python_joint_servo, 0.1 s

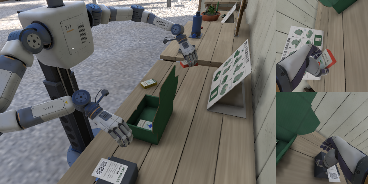R joints 10 59 -38 127 -7 -63 75, 507 -287 129, 40 -6 -91, 90 -14 40, 46, tips 15 16 124, 21 77 125, 4 77 125, -13 78 121, -27 80 110. L joints 66 68 -81 80 104 -39 -61, 609 423 130, 25 18 -95, -57 82 0, 51, tips 15 -12 125, 21 -78 125, 4 -78 126, -13 -78 122, -27 -75 109. Torso joints 739. Base. Camera 793 -682 688, -38 72 -58, 91 41 -7
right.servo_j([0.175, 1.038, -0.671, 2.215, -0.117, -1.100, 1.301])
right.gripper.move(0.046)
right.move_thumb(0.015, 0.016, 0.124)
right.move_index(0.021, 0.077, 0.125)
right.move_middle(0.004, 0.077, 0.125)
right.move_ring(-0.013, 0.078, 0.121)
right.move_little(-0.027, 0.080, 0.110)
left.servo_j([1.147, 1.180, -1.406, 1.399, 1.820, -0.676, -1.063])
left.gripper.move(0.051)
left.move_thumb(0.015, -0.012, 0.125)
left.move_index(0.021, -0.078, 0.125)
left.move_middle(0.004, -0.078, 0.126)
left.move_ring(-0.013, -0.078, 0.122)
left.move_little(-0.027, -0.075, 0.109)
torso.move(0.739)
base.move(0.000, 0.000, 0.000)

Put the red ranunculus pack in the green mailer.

right.servo_j([0.175, 1.039, -0.671, 2.216, -0.118, -1.100, 1.302])
right.move_thumb(0.015, 0.017, 0.124)
left.servo_j([1.149, 1.198, -1.433, 1.622, 1.660, -0.647, -0.873])
left.gripper.move(0.036)
left.move_thumb(0.015, -0.023, 0.124)
left.move_index(0.021, -0.070, 0.124)
left.move_middle(0.004, -0.074, 0.125)
left.move_ring(-0.013, -0.077, 0.122)
